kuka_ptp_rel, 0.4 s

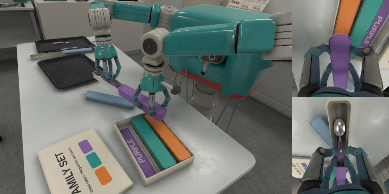R joints 83 66 -66 107 100 -83 -75, 467 -218 107, 1 18 -98, -70 70 13, 20, tips 0 -16 122, 16 0 122, 0 18 122, -18 0 122. L joints 110 29 -92 85 -71 76 119, 466 16 92, -1 0 -100, 71 71 -1, 56, tips 0 34 122, 35 0 122, 0 -35 123, -35 0 122. Torso joints 298. Base. Camera 825 326 455, -60 -56 -57, -71 70 6

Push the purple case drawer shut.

R: PTP_REL {A1 0.44, A2 0.94, A3 0.67, A4 0.05, A5 0.97, A6 -0.87, A7 -0.54}
R: GRIP(28.1)
R: SET_thumb({thumb_x 0.0, thumb_y -2.3, thumb_z 1.0})
R: SET_index({index_x 1.4, index_y 0.0, index_z 0.9})
R: SET_middle({middle_x 0.0, middle_y 1.8, middle_z 0.9})
R: SET_ring({ring_x -2.8, ring_y 0.0, ring_z 0.9})
L: GRIP(41.2)
L: SET_index({index_x 0.0, index_y 0.0, index_z 1.0})
L: SET_ring({ring_x 0.0, ring_y 0.0, ring_z 1.0})
